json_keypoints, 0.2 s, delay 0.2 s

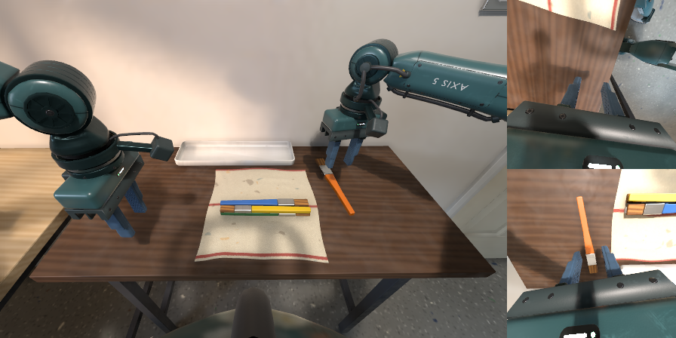R 494 -198 86, -1 0 -100, -21 98 1, 38. L 328 204 94, 0 0 -100, -100 2 0, 38. Base. Head 0 41. Camera 114 0 391, 75 0 -66, 0 -100 0
{"right": {"points": [494.9, -198.7, 205.6, 500.1, -226.3, 85.4, 487.9, -169.9, 85.7]}, "left": {"points": [327.9, 204.0, 213.9, 299.3, 205.0, 93.8, 357.6, 203.7, 94.0]}, "base": [0.0, 0.0, 0.000], "head": [0.000, 0.717]}

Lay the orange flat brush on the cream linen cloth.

{"right": {"points": [498.3, -206.8, 205.8, 501.5, -235.7, 85.9, 493.4, -178.6, 85.8]}, "left": {"points": [327.9, 203.9, 214.0, 299.4, 204.9, 93.8, 357.6, 203.6, 94.1]}, "base": [0.1, 0.1, 0.000], "head": [0.001, 0.716]}
